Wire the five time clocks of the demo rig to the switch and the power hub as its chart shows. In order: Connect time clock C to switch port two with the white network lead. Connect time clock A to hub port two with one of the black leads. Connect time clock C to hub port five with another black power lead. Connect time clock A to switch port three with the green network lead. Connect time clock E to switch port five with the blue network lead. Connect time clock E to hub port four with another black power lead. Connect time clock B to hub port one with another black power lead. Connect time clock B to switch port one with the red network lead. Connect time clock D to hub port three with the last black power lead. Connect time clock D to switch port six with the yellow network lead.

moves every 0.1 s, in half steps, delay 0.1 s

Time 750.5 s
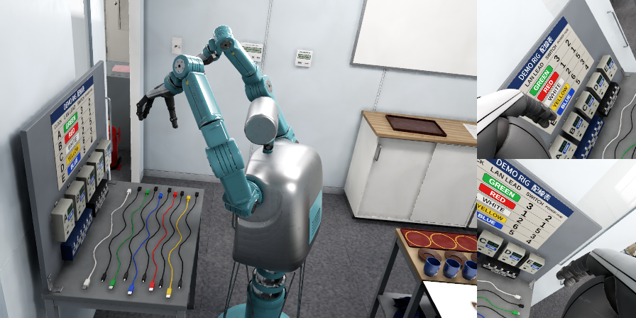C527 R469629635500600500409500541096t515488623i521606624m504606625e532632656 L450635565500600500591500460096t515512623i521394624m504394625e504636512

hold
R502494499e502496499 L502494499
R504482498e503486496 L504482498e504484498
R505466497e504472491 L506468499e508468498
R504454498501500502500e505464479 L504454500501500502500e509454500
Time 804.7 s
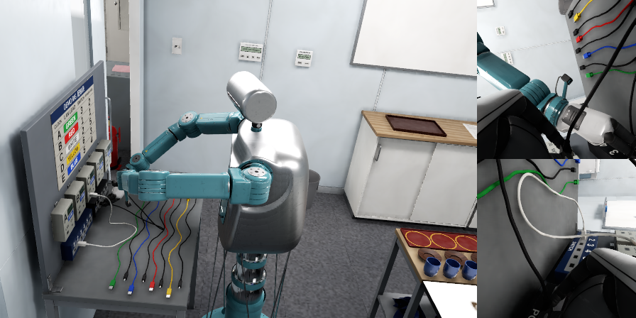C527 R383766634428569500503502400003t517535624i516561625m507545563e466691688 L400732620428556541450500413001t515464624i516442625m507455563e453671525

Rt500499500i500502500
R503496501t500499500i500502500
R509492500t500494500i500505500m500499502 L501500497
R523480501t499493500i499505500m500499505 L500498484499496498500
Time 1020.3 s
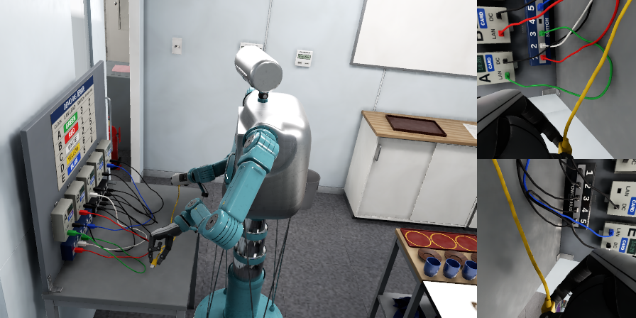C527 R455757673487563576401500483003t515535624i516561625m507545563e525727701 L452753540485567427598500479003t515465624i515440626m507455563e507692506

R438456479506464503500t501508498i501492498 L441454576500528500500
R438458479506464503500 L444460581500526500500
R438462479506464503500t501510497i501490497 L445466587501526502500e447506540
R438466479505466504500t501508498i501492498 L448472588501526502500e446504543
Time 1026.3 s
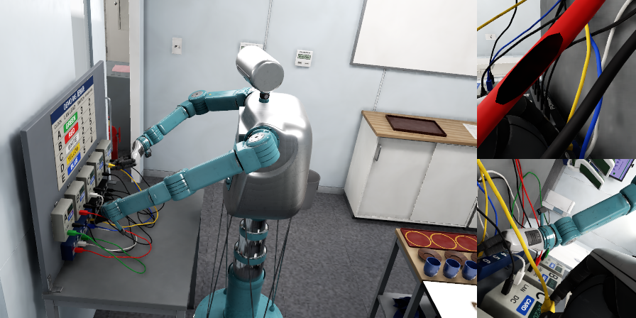C527 R394720633412531465537500407003t516535624i516560625m507545562e471677722 L382767603428569508489501401000t518463624i516441626m507455563e468693564

L496500500503492501500
L498500501503490501500
L496500502503490501500
L496500500
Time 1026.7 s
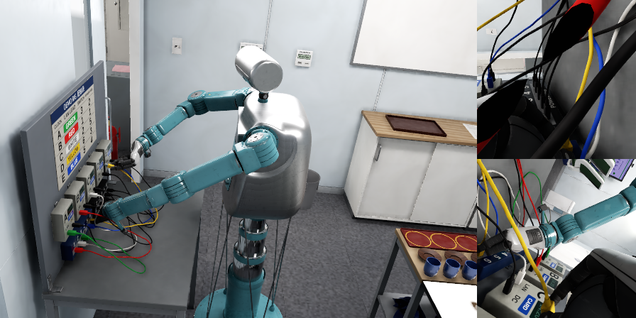C527 R394720633412531465537500407003t516535624i516560625m507545562e471677722 L382767603428569506494502400001t517463624i516441626m507455563e468691557

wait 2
Lt504462479i509539477
Lt502473487i506528486m500501503
Rt499506498 L497500499t500494497i502507496m499501504
Lt499508500i500494499m499501510
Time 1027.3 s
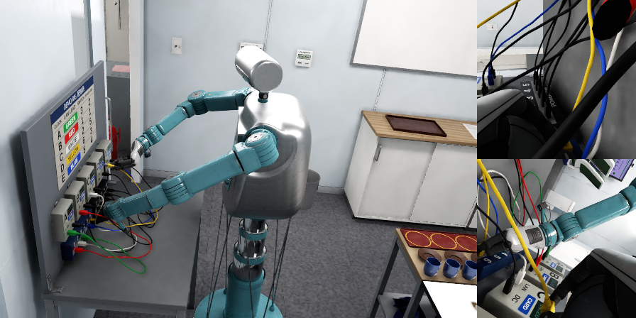C527 R394720633412531465537500407003t516535624i516560625m507545562e471677722 L382767603428569505496503400001t517464624i516441626m507455564e468691556

Lt498510500i499492500
Lt498510501i499492501
Lt498509501i499496501m500500502
Li500499500m500500501
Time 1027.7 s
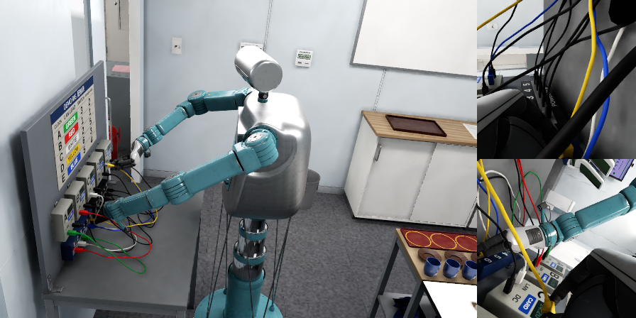C527 R394720633412531465537500407003t514535624i516560625m507545562e471677722 L382767603428569505496503400011t515471624i515433626m506456573e468691556

Lt500507501i500501500
hold
L499498494
Rt502507499i501493498 L502496495
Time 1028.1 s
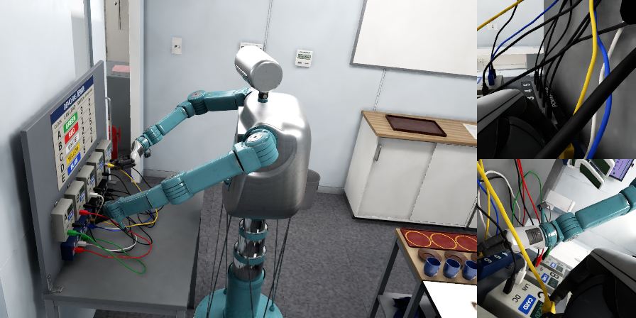C527 R394720633412531465537500407003t514535624i516560625m507545562e471677722 L382767603428569505496503400014t514473624i515433626m506456574e468691556

R500502500502502499500 L508494493
R503504501502508492500 L522486495t501505500
R506506503504514486500 L538472498
R508506502507516483500 L554450498
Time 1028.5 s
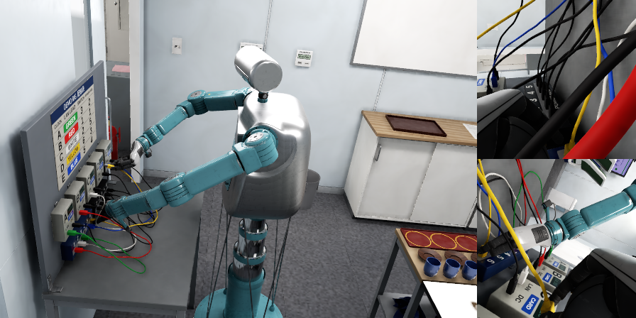C527 R394721634412535469533500406003t515535625i516560625m507545562e471676722 L385764603428569504497503400016t515476624i515433626m506456574e468689550

R510508501507516483500 L565432503501504502500t501499500
R512508500504516482500 L567424509500510504500t500496500
R511512499504518482500 L564422517500516504500t500495500
R505518497504518482500 L556420524500518504500
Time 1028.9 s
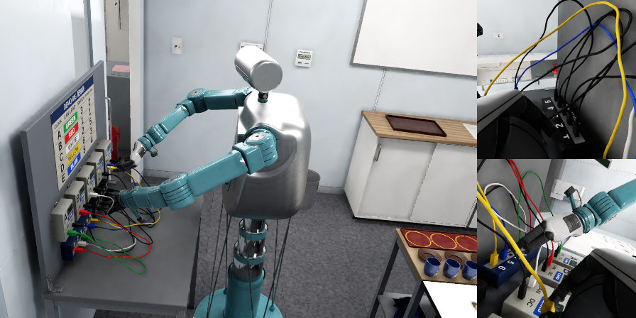C527 R396723634414547481522500402003t515535625i516560625m507545562e470675722 L398750604426567507492503400016t516476624i515433626m506456574e470680532

R500528496504516482500 L549418530498518505500t499497500
R495536498503516480500 L531416540499518507500
R489540504501518481500 L515414549501518506500
R485540506502518483500 L496418555500520504500
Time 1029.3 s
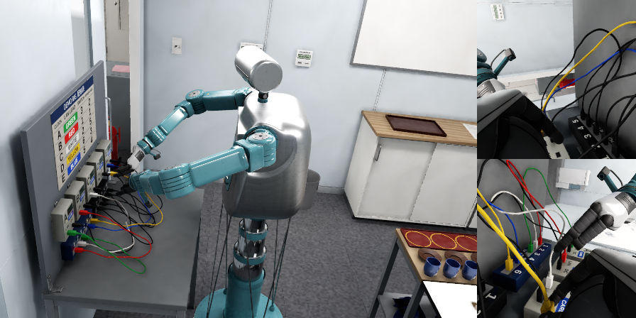C527 R396730635420559493509500400003t515535625i516560625m507545562e469675719 L407732611424563517480502402013t515472624i515433626m506456574e470666526

R481538508500516484500 L480422554498518505500t500501500
R477526504500510488500 L462432548499518507500
R475516500 L450444539501518506500
R475508500t501509497i501491497 L449458528502514504500
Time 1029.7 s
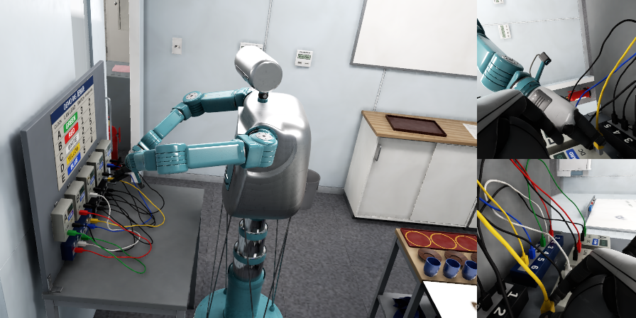C527 R392737636426567500500500400003t515535625i516560625m507545562e466676713 L402716623425560527466500406013t515473624i515434626m506456574e464652534

R479504500t501507498i501493498 L458470519502510504500
R488500500 L476484511500506504500
L492494502
hold
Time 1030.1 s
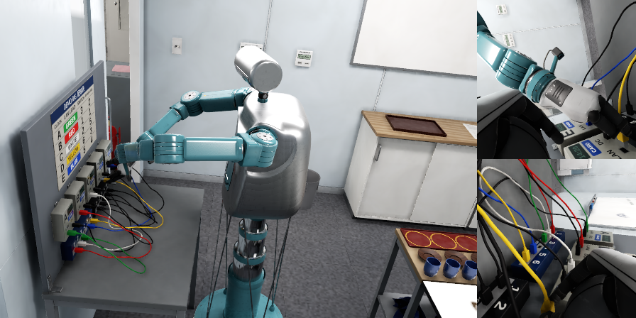C527 R388738636426567500500500400003t515535625i516560625m507545562e465674709 L394710626425558533460500408013t515473624i515433626m506456574e462648542

L500500500500500500500
hold
R498500501499502498500
R494500501499504494500
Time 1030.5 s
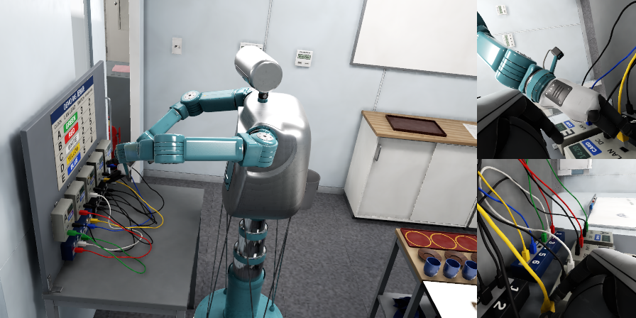C527 R388738636426567501499500400003t515535625i516560625m507545562e464674709 L394710626425558533460500408013t515473624i515433626m506456574e462648542

R491498500501506493500
R491498500500504496500
R494498501
R494500501
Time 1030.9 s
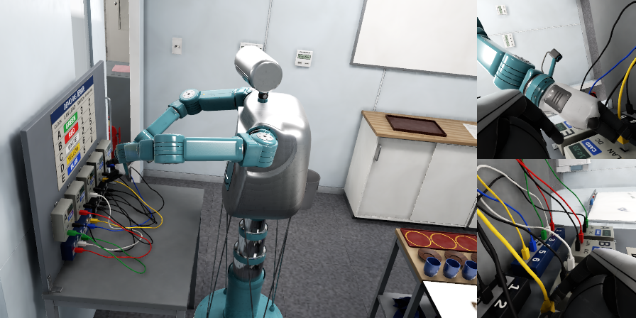C527 R387738636428570502496500400003t515535625i516560625m507545562e463671707 L394710626425558533460500408013t515473624i515433626m506456574e462648542

R494500501500498500500
R494500501500496500500
R492500502500496500500
Rt500508497i501492497
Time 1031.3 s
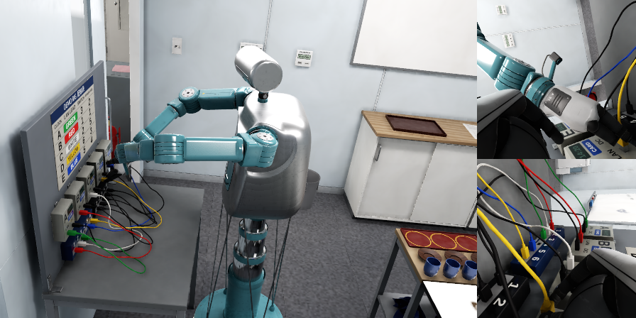C527 R386738636428570501499500400003t516535625i516560625m507545562e462668705 L395710626425558533460500408013t515473624i515433626m506456574e462648542

Rt500510497i501490497
Rt500511496i501489496
Rt501513496i502488496
R496500500t501519493i503482493m499500501
